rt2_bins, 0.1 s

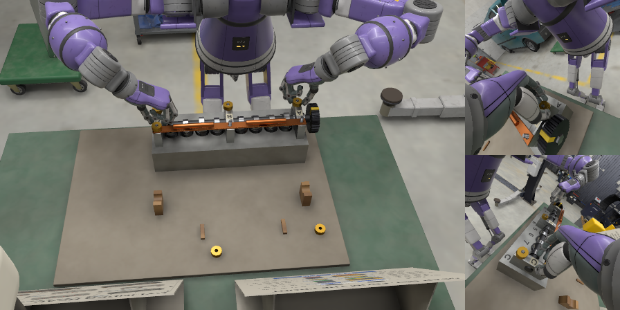R 402 -246 154, -5 0 -100, -3 100 0, 19, tips 15 30 124, 24 64 125, 5 64 125, -10 41 66. L 353 126 154, 1 0 -100, 54 84 0, 19, tips 16 -31 124, 24 -64 125, 6 -65 126, -10 -41 57. Base. Camera 1261 -134 1001, -65 6 -76, 8 100 1

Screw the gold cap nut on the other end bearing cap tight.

0 128 128 128 128 128 128 178 128 128 128 128 128 128 128 130 128 128 128 128 129 129 128 129 127 91 246 128 127 128 128 128 128 128 130 128 128 127 127 128 128 128
